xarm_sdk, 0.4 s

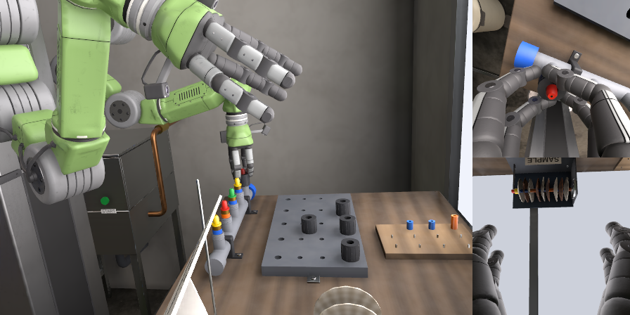R 567 -361 368, 82 0 -57, 0 100 0, 126, tips 18 -74 147, 18 74 147, -18 74 147, -18 -74 147. L 386 219 73, -1 0 -100, 37 -93 0, 0, tips 23 -3 138, 18 -20 147, -18 0 141, -18 19 147. Base. Camera 613 -795 409, -22 94 -26, 97 20 -10
right.set_servo_cartesian([567.2, -361.4, 367.8, -179.8, 55.1, -179.9])
right.set_gripper_position(850)
right.move_thumb(18.4, -73.8, 146.7)
right.move_index(18.4, 73.7, 146.7)
right.move_middle(-18.4, 73.7, 146.7)
right.move_ring(-18.4, -73.7, 146.7)
left.set_servo_cartesian([385.9, 218.7, 72.6, 180.0, 0.3, 21.4])
left.set_gripper_position(1)
left.move_thumb(22.8, -3.4, 137.8)
left.move_index(18.4, -19.6, 146.7)
left.move_middle(-18.4, 0.0, 141.0)
left.move_ring(-18.4, 19.2, 146.7)
base.move(0.0, 0.0, 0.0)

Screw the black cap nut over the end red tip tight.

right.set_servo_cartesian([567.6, -361.3, 367.7, -179.8, 55.0, -179.9])
right.move_index(18.4, 73.6, 146.7)
right.move_middle(-18.4, 73.6, 146.7)
left.set_servo_cartesian([388.8, 218.6, 86.4, 180.2, 0.0, 20.5])
left.set_gripper_position(367)
left.move_thumb(17.3, 43.2, 147.3)
left.move_index(18.4, -28.1, 146.7)
left.move_middle(-18.4, -45.1, 146.5)
left.move_ring(-18.4, 28.2, 146.3)
base.move(0.1, 0.0, 0.0)
